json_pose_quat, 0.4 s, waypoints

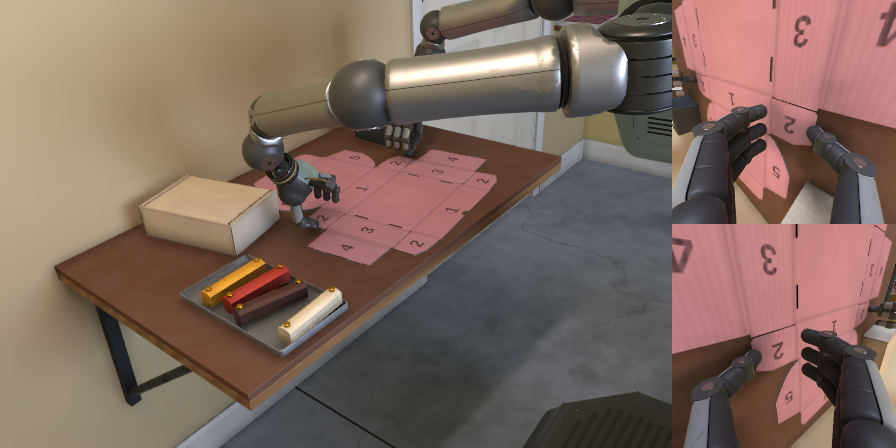R 691 -159 41, -4 61 -79, -5 79 61, 46, tips 0 -36 146, 23 28 146, 0 28 146, -23 28 146. L 680 180 40, 2 -61 -80, -5 79 -61, 46, tips 0 36 146, 23 -28 147, 0 -28 147, -23 -28 147. Base. Camera -146 1100 695, 57 -66 -49, -79 -61 -8
{"right": {"position": [0.691, -0.159, 0.041], "rotation": [0.008, 0.032, -0.946, -0.324], "gripper": 0.046, "thumb": [0.000, -0.036, 0.146], "index": [0.023, 0.028, 0.146], "middle": [0.000, 0.028, 0.146], "ring": [-0.023, 0.028, 0.146]}, "left": {"position": [0.680, 0.180, 0.040], "rotation": [0.002, -0.028, 0.947, -0.320], "gripper": 0.046, "thumb": [0.000, 0.036, 0.146], "index": [0.023, -0.028, 0.147], "middle": [0.000, -0.028, 0.147], "ring": [-0.023, -0.028, 0.147]}, "base": [0.000, 0.000, 0.000]}

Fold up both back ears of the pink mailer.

{"right": {"position": [0.689, -0.143, 0.076], "rotation": [0.010, 0.027, -0.944, -0.328], "gripper": 0.033, "thumb": [0.000, -0.031, 0.145], "index": [0.023, 0.029, 0.147], "middle": [0.000, 0.029, 0.147], "ring": [-0.023, 0.029, 0.147]}, "left": {"position": [0.679, 0.163, 0.074], "rotation": [0.000, -0.025, 0.946, -0.324], "gripper": 0.035, "thumb": [0.000, 0.032, 0.146]}}
